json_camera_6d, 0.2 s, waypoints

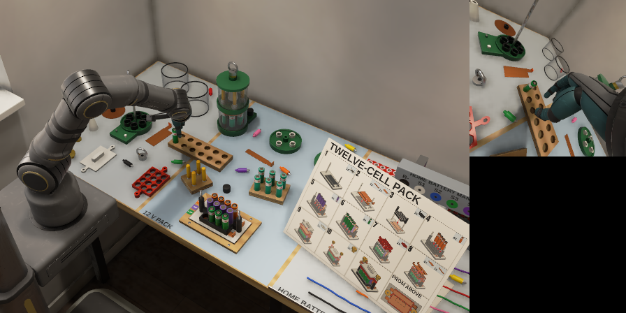R -165 -80 1650, -1 73 69, 4 -69 73, 15, tips 13 20 104, 13 59 105, 5 36 62. Base. Camera 2029, 0 -72 -69
{"arm": {"position": [-0.165, -0.080, 1.650], "rotation": [-0.999, -0.031, 0.018, 0.035, -0.688, 0.725], "gripper": 0.015, "thumb": [0.013, 0.020, 0.104], "index": [0.013, 0.059, 0.105], "middle": [0.005, 0.036, 0.062]}, "base": [0.000, 0.000, 0.000]}

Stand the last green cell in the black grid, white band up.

{"arm": {"position": [-0.187, -0.115, 1.695], "rotation": [-0.997, -0.062, 0.050, 0.079, -0.692, 0.717], "gripper": 0.015, "thumb": [0.013, 0.020, 0.104], "index": [0.013, 0.060, 0.105], "middle": [0.005, 0.036, 0.062]}, "base": [0.000, 0.000, 0.000]}
